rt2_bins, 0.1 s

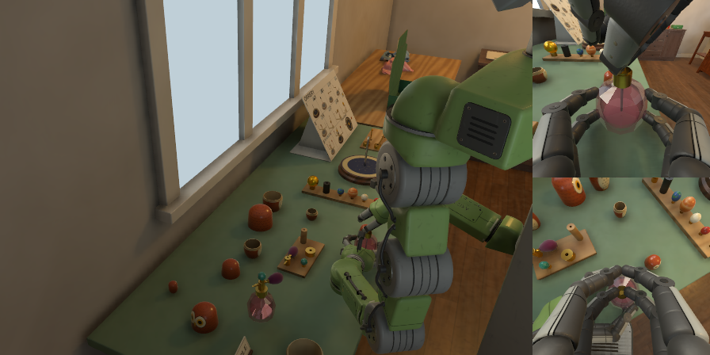R 442 -128 935, 57 2 -82, 5 -100 1, 0, tips 18 -5 146, 18 8 146, -18 11 147, -18 -10 147. L 428 -125 856, 48 -83 -29, -86 -50 -1, 61, tips 19 38 146, 18 -38 147, -18 -38 146, -18 39 146. Base. Camera -319 790 1766, 70 -50 -51, -57 -82 2

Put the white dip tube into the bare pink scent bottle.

0 128 128 128 128 128 128 255 128 125 129 128 131 129 128 131 129 128 126 129 128 128 128 128 128 128 164 128 128 128 128 128 128 128 128 128 128 128 128 128 128 128
